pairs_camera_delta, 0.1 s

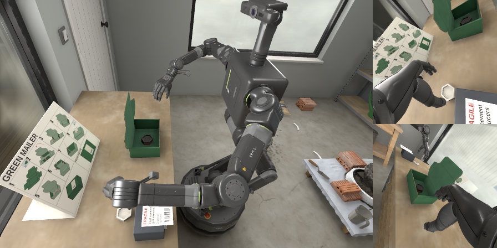R -141 -159 1179, -25 89 38, -42 26 -87, 79, tips 15 0 124, 21 94 125, 4 94 125, -13 93 122, -28 94 107. L -237 274 732, -9 74 66, 64 55 -54, 78, tips 15 0 124, 24 -93 126, 6 -93 126, -10 -40 66, -22 -39 60. Base. Camera 1624, 9 -75 -66

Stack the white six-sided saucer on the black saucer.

R: position x=+0 y=+0 z=+0 grip=+1 thumb thumb_x=+1 thumb_y=+0 thumb_z=+0 middle middle_x=+0 middle_y=+1 middle_z=+0 ring ring_x=+0 ring_y=+1 ring_z=+0 little little_x=+0 little_y=+1 little_z=+0 | L: position x=-8 y=+37 z=+16 rotation rx=-0.4 ry=+0.4 rz=+0.7 grip=+1 thumb thumb_x=+0 thumb_y=+0 thumb_z=+0 index index_x=+0 index_y=+0 index_z=+0 middle middle_x=+0 middle_y=+0 middle_z=+0 ring ring_x=+0 ring_y=+0 ring_z=+0 little little_x=+0 little_y=+0 little_z=+0 | base forward=+0 left=+0 turn_left=+0.0
